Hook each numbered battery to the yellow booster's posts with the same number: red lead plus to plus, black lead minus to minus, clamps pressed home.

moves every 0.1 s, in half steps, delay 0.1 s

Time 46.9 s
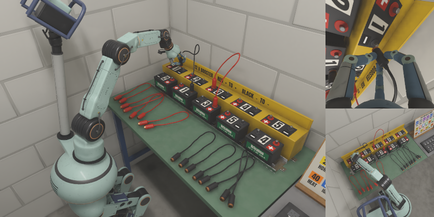C537 R524685613546582535565443550020t500484644i517510645m484509645e443625523

hold
hold
hold
R500502500
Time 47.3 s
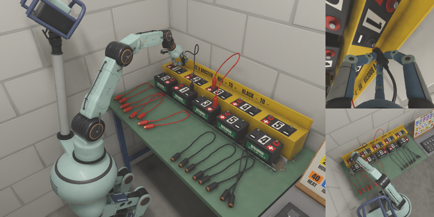C537 R526685614546582535565442550020t500484644i517510645m484509645e444626524

hold
R500500500
hold
hold
R501506506494500501500t500514493i473487483m527491484
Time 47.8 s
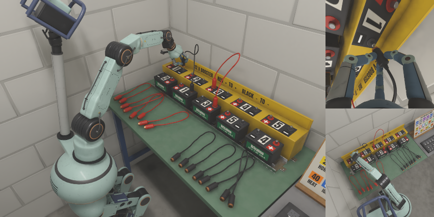C537 R526686614546582535565442550020t500484644i517510645m484509645e444626524

R503510510489500505500
R503516510
R502520504496500502500
R500518500
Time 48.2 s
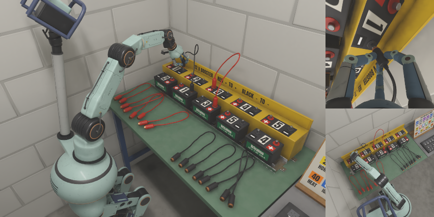C537 R526690616544585530566447553020t500484644i517510645m484509645e446630528

R500516500
R500510500
hold
hold
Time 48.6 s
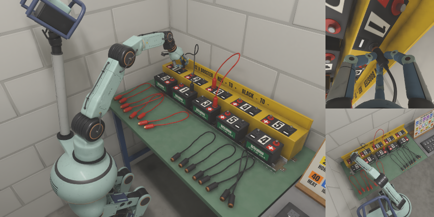C537 R526691616544584530566447553020t500484644i517510645m484509645e446630528

R500510500
R500518500
R500524500
R502528500t500512494i474487483m528491483
R502530500
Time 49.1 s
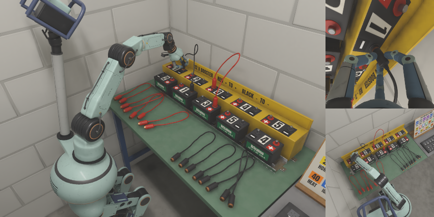C537 R526693616545584531566446552020t500485644i517511645m485510645e446630528

R502534500
R502532502t500513493i475484485m523484484
hold
Rt500513493
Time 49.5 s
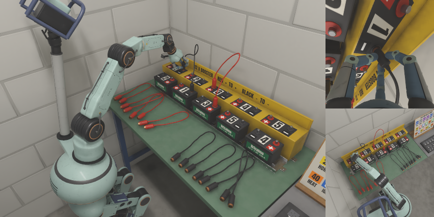C537 R526694615545584531565445552020t500487643i518512644m485511645e446630528

Ri475484485
hold
hold
hold
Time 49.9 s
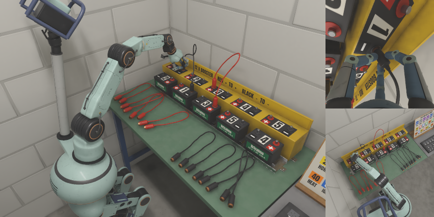C537 R526694615545584531565445552019t500487643i518512644m485511645e446630528

hold
R502510500498500502500t500510495i481488490m518488490
R500500500500500500500t500503498i493495497m507496497
R500494500t500499500i500501500m499501500
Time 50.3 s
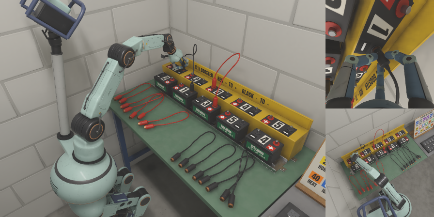C537 R526694615545584531565445552021t500485644i518511645m485511645e445629527

R500490500t500498500i502502500m498502500
R500476500
R496460498
R481450484500500502500
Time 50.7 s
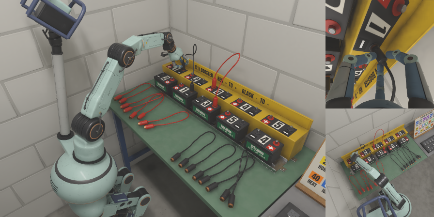C537 R525689615545584531565445552026t500483644i520513645m483512645e445629527

R461444468500498504500t500497500m499500500
R435450444499498506500t500494502i500499501m497500501
R413464427499498510500t500494502i501499501
R399480426495498514500t500495502i501500501m497500501
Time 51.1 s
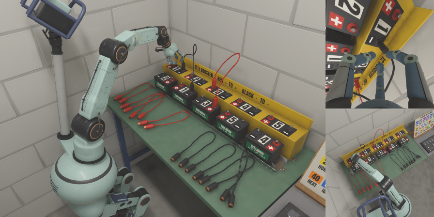C537 R512679604541585532567448553030t500478645i521513646m481512646e435616514

R390494431488498517500t500492501i505502501m494503501
R385504445482498522500
R379508458475496528500
R378510470471496533500m498501500
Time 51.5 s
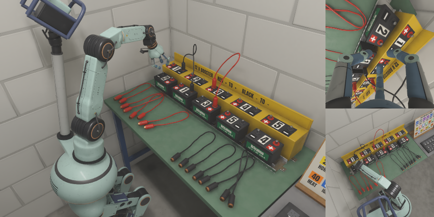C537 R486678592527594522572465560042t500471646i525514646m475515647e426608503

R378516476468496537500
R383524481468494537500
R389536485466494539500
R398552490466494539500
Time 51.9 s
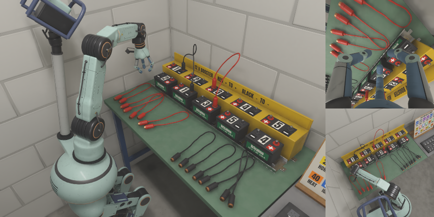C537 R460684587500600500575500566043t500470646i525514646m475515647e425610508

R410568493466494537500
R418582496467494535500
R426592501468494535500
R433596504469494533500
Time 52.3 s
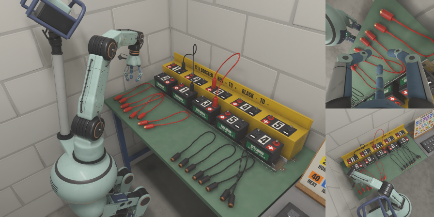C537 R441701585475594476567534565043t500470646i525514646m475515647e428617522

R443594507471496529500
R457578508476496524500
R471556505482498518500
R486530503
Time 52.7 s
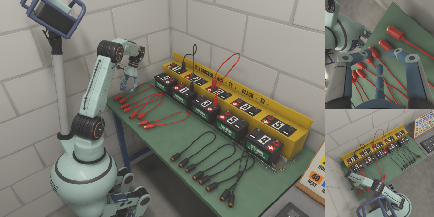C537 R431717586460582458557558559043t500470646i525514646m475515647e432630537

R496510500
hold
hold
hold
R496512500498498504500
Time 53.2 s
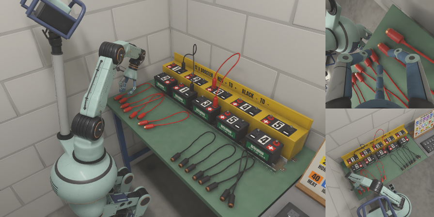C537 R430719586459581458557559558043t500470646i525514646m475515647e432631537

R490524499493498507500
R488538499493500507500
R488544497493500505500
R490540495
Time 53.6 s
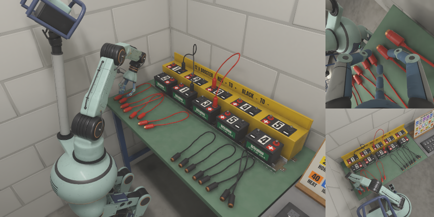C537 R428725586456577454553563556043t500470646i525514646m475515647e433636542

R494534495
R496528496
R498522496t500505500i495497500m505497500
R498516498t500511500i490494500m510494500
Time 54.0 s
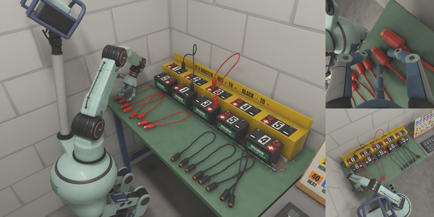C537 R427732585456576453553565555043t500470646i525514646m475515647e433638543

Rt500511500i490494500m510494500
R500504500t500512500i489495500m510495500
Rt500504497i496498497m505498497
R500506500t500506496i494497495m508496495
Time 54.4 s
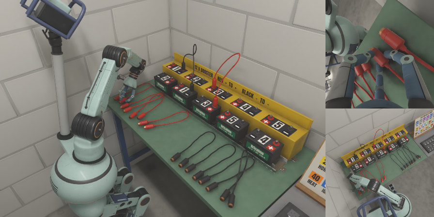C537 R427733584456576453553565555026t500478648i517509648m481510648e433638544

Rt500507495i493497494m509495494
R500504500i492497496
Rt500509496i491497496m509495495
Rt500510496i490496496m510495495
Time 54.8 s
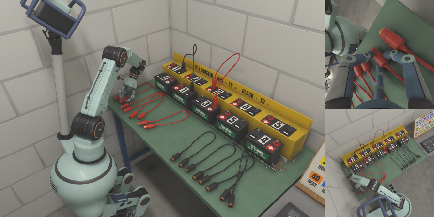C537 R426733584455576453553565555025t500478646i517508645m482509646e433638544

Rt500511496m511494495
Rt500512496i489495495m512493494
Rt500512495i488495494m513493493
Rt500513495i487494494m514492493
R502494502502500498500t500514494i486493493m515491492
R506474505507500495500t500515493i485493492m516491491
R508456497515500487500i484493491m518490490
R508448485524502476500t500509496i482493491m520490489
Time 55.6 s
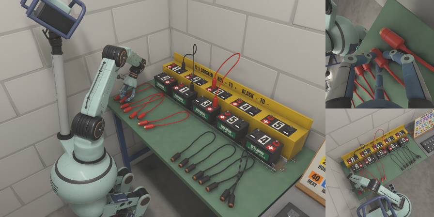C537 R427730585458579456554561557020t500485643i516507645m482508645e432633540

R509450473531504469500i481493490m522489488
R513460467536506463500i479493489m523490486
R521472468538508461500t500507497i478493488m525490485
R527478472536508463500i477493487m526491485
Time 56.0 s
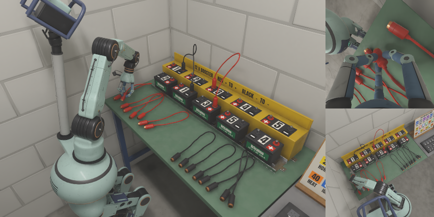C537 R431721580478595479568530566018t500487642i516506645m481507645e425614518

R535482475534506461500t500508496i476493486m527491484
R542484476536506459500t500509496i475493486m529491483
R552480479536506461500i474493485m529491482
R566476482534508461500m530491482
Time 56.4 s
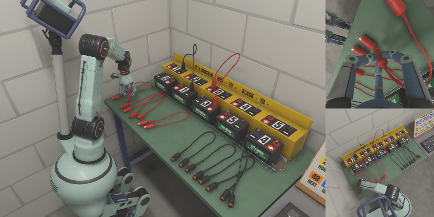C537 R440717575507600506575491566017t500487642i516506645m482507645e420605498

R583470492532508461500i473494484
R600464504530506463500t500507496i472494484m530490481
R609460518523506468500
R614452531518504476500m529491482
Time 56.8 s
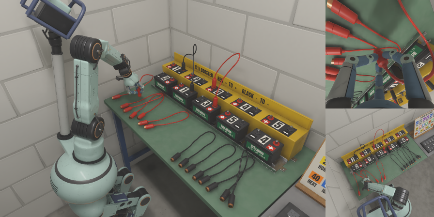C537 R463708575536588529569453555017t500488642i516506645m482508645e418603489

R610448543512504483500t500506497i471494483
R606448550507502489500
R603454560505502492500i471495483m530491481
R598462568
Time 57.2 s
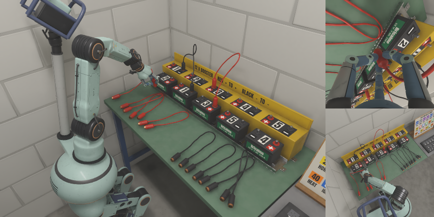C537 R483698584544583534566445551017t500488642i516506645m482508645e422605496

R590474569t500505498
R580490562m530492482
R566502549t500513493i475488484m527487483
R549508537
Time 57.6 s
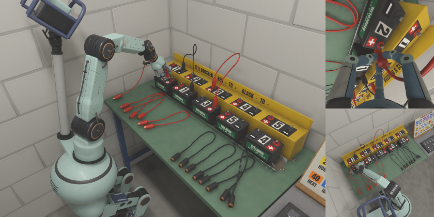C537 R502694598545583534566444550017t500487643i516506645m482508645e431612509

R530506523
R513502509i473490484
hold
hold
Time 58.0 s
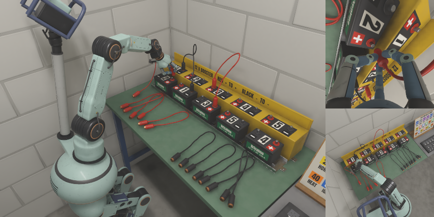C537 R507695602545583534566444550016t500488643i518504645m483508645e433614512

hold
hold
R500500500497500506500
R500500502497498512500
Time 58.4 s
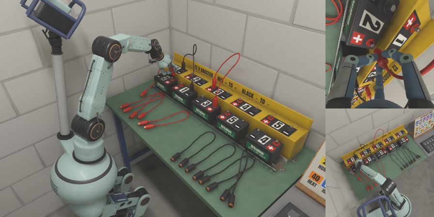C537 R507695602545583534566444550016t500488643i517504645m483508645e434615513

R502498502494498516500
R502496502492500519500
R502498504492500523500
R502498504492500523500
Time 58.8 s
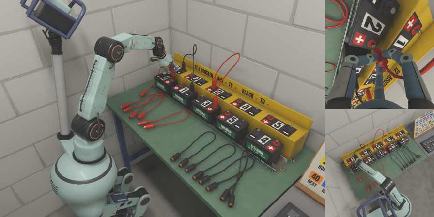C537 R507695602533590530572456553016t500488643i517504645m483508645e437618516

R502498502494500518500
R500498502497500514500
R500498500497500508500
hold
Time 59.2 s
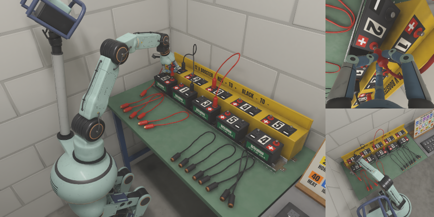C537 R507694603521594526577467555016t500488643i517504645m483508645e441621519

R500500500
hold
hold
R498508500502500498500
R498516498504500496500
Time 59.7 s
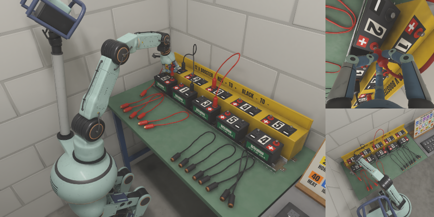C537 R507695603521594526577468555016t500488643i517504645m483508645e440621519

R498518498
R500516498
R500514500
R500512500
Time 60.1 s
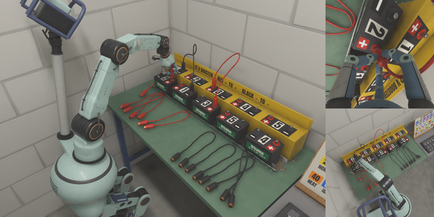C537 R507698602523594527577466554016t500488643i517504645m483508645e440621518

R500508500
hold
hold
R500506500
R500508500500500498500
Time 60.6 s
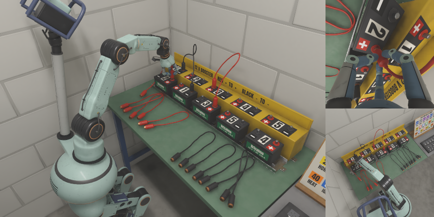C537 R507699602523593527577465554016t500488642i518504645m484509645e440621518

hold
hold
R500506502498500500500
hold
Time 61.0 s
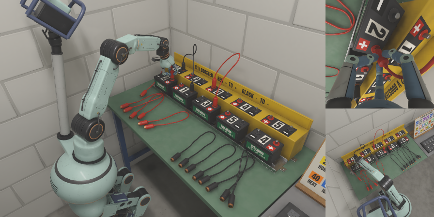C537 R506699602524593527576465554016t500488642i518504645m484509645e440620518

hold
R502506500
R502508500
R500512500
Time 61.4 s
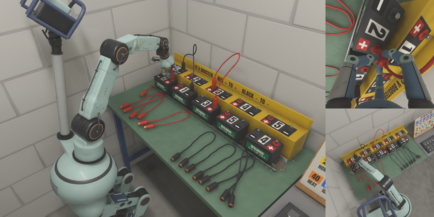C537 R507700602524593527576465554016t500489642i518504645m484509645e440620518

R500518500
R502520500
R500522500t500511494m525484483
R500526500
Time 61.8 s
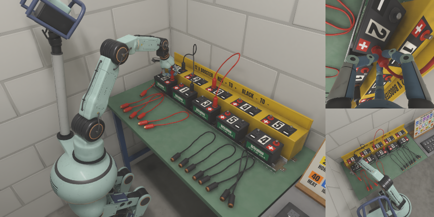C537 R506701602524593528576464554016t500489642i518504645m484509645e440620519

R502528500
R502528500t500511494m525485484
hold
hold
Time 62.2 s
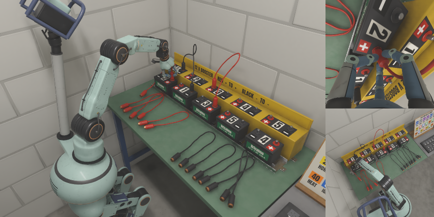C537 R506702602525593528576464554016t500489642i518504644m484509645e440621519

hold
R502510502t500510495i477491487m522487487
R500500500500500500500t500504498i489496496m510494496
R500496500t500499500i500501500m500501500
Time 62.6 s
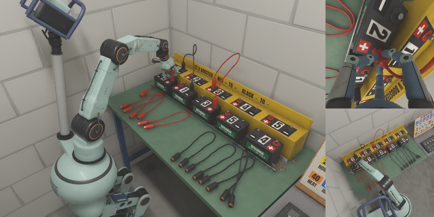C537 R506702602525593528576464554017t500488642i518504645m484509645e440620518

R500492500t500498500i502502500m498502500
R500478500t500497499i502502499m498502499
R498462500
R491444493498502500500t500499500
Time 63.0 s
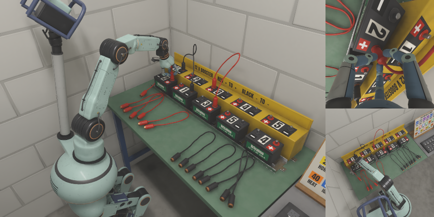C537 R506697602525593528576464554023t500485642i521505645m481511645e439619517

R479432486494502497500t500497502i501502501m499500501
R453428467488502497500t500494503i501504501m498501501
R426436451484504500500t500488503i505507501m494503501
R404460449485500507500t500489503i505507501m494503501
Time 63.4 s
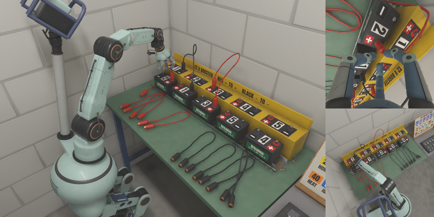C537 R496682595526594520577467555030t500479644i522509645m479512646e432613511

R392488455487494515500
R386500471482488522500t500496501
R389504489477486528500
R416522516473482532500
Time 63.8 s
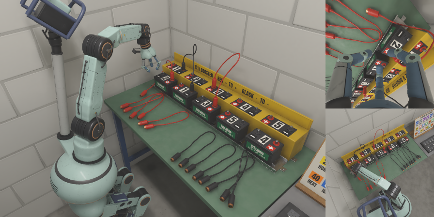C537 R472681589512599510576485563042t500471646i526514646m475514646e426609505

R448546539469480533500
R467576549469482533500
R474596546471482529500
R480602538473482526500
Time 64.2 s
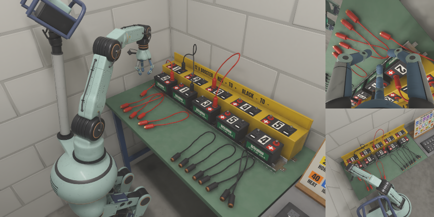C537 R462698598487598484564521574043t500470646i526514646m475514646e433622527

R487598535476484522500
R491580527480488516500
R494556518487492511500
R497528508
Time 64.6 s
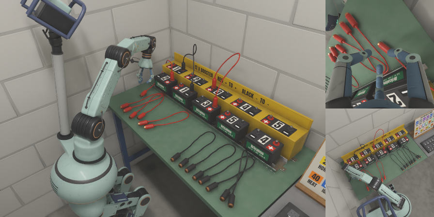C537 R460714603478593470555537575043t500470646i526514646m475514646e438640543

R500510502
R500500500500500500500
R500500500
hold
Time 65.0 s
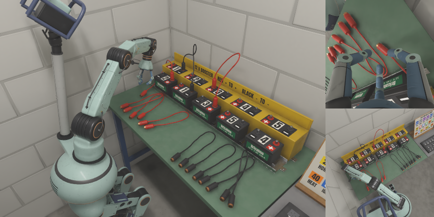C537 R460714603478593470555538575043t500470646i526514646m475514646e438641543

hold
hold
R498512496505502494500t500497500i502502500m497502500
R497528492511504491500
R495546485513506491500
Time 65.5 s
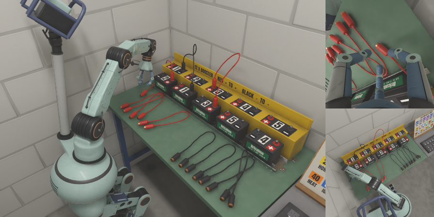C537 R459717602480594474557533575047t500468646i527515646m473516646e438638541

R494562483513506491500
R493558487509504493500
R493542491
R493534493
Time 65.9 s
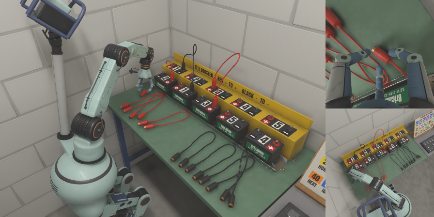C537 R458729599484597480561525575049t500467646i528516646m472516646e437634538

R495528493
R498516496
R500506498
hold
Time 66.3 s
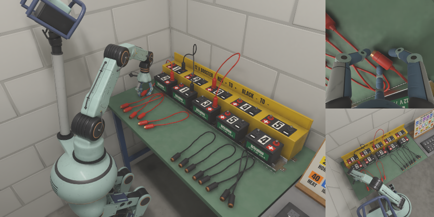C537 R457733598484597480561525575049t500467646i528516646m472516646e437635539

Rt500505500i497498500m504498500
hold
Ri497498500m504498500
Rt500505500i497498500m504498500
Ri497498500m504498500
